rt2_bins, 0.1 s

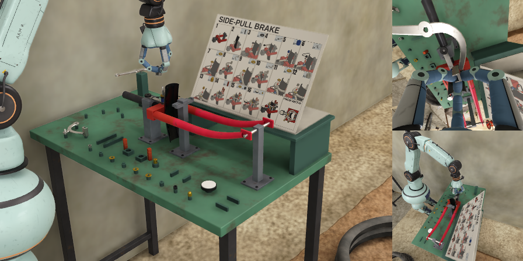R 471 -178 232, 4 -3 -100, 49 -87 5, 4, tips 0 -10 132, 12 7 132, -6 3 132. Base. Camera -912 -1121 826, 78 46 -43, 50 -87 -3

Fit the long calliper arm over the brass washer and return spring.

0 123 111 130 128 127 130 255 128 128 128 128 128 128 128 128 128 128 128 128
